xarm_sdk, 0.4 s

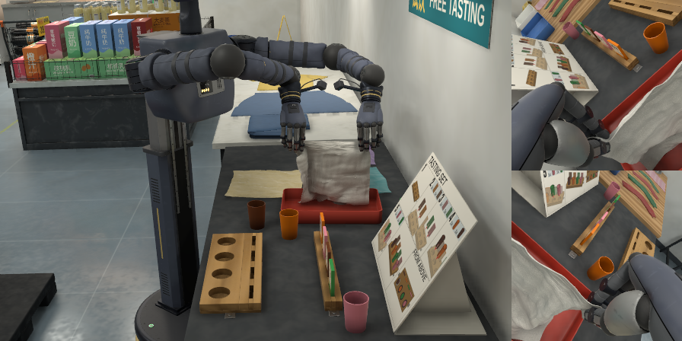R 459 25 204, 1 1 -100, 69 -72 0, 0, tips 14 40 125, 22 49 125, 4 49 127, -12 47 121, -28 49 109. L 618 135 203, 0 0 -100, -43 90 0, 0, tips 14 -37 125, 20 -49 125, 4 -46 125, -13 -47 121, -27 -49 109. Base. Camera 1505 -1403 785, -61 71 -35, 77 64 -4
right.set_servo_cartesian([458.9, 24.7, 203.8, -180.0, -0.5, 43.6])
right.set_gripper_position(0)
right.move_thumb(14.5, 40.1, 125.1)
right.move_index(21.7, 48.7, 125.1)
right.move_middle(4.0, 48.8, 126.7)
right.move_ring(-12.4, 46.7, 121.3)
right.move_little(-27.8, 49.1, 108.7)
left.set_servo_cartesian([617.6, 135.4, 203.0, 179.8, 0.0, -154.3])
left.set_gripper_position(0)
left.move_thumb(14.3, -37.1, 125.5)
left.move_index(20.1, -49.2, 125.1)
left.move_middle(4.4, -46.3, 125.0)
left.move_ring(-13.0, -46.5, 121.2)
left.move_little(-27.1, -48.9, 109.5)
base.move(0.0, 0.0, 0.0)

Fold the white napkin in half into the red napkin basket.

right.set_servo_cartesian([470.4, 8.5, 185.2, -179.9, -0.5, 43.6])
right.move_thumb(17.2, 61.3, 116.6)
right.move_index(20.0, 38.6, 120.9)
right.move_middle(4.6, 42.0, 122.8)
right.move_little(-27.8, 49.5, 109.2)
left.set_servo_cartesian([628.9, 118.7, 184.4, 179.9, 0.1, -154.4])
left.move_thumb(16.9, -59.1, 116.7)
left.move_index(19.6, -39.1, 120.9)
left.move_middle(4.5, -41.6, 122.2)
left.move_ring(-13.0, -46.4, 121.1)
base.move(0.3, 0.0, 0.0)
